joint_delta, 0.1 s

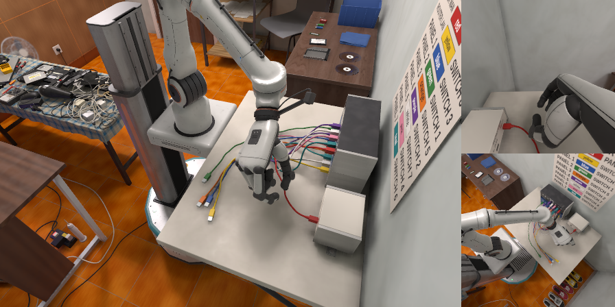R joints 23 -5 128 -75 50 127, 500 -326 109, 49 -20 -85, -35 -94 2, 8, tips 24 46 155, 25 88 157, 9 61 105, -14 57 94, -30 56 85. Torso joints 418. Base. Camera 557 -735 698, -29 62 -73, 93 37 -5

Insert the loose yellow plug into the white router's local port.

R490499495494646531499t500500500i500499500m500500500r500500500l500500500 B500500500
